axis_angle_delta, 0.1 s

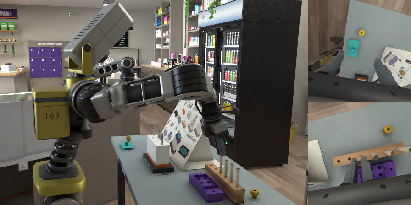R 491 -246 131, 29 -5 -96, -16 -99 0, 11. L 350 378 223, 0 0 -100, 99 -16 0, 72. Base. Camera -147 -1109 479, 39 91 -16, 92 -40 1

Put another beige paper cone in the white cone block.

right position: -0.3 0.6 4.4; rotation: 0.24 0.74 -0.62 0.1; gripper: 1.0
left position: 0.0 0.0 0.0
base: 0.0 0.0 0.0
